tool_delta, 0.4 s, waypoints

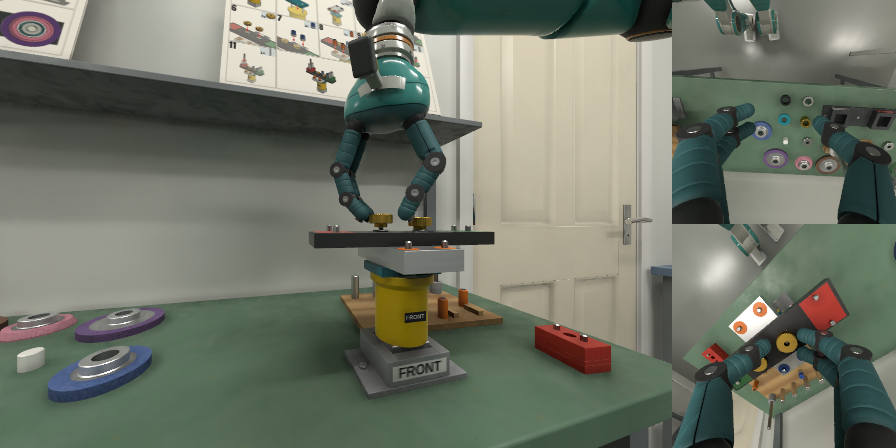R 53 -18 244, -1 100 0, -92 0 40, 28, tips 0 -23 145, 12 22 147, -12 22 146. L -268 -75 55, 1 100 1, -96 1 -27, 64, tips 0 41 145, 12 -40 147, -12 -40 147. Base. Head -18 0. Camera 159, 0 0 100, 100 0 0

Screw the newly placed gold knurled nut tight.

R499501500501500403500t500500500i500500500m500499500 L500500500t500500500i500501500m500501500 B500500500 E500500
